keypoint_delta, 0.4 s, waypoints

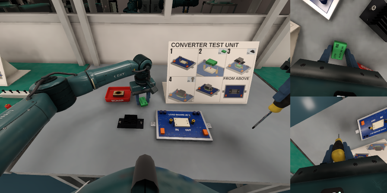R 393 224 236, 1 100 -1, -98 1 20, 29. L -12 430 427, 0 100 0, -94 0 -34, 43. Base. Head 0 43. Camera 1250, 0 68 73, 100 0 0

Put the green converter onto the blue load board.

R500500500472500506528499494 L500497499516499508484499496 B500500500 E502497
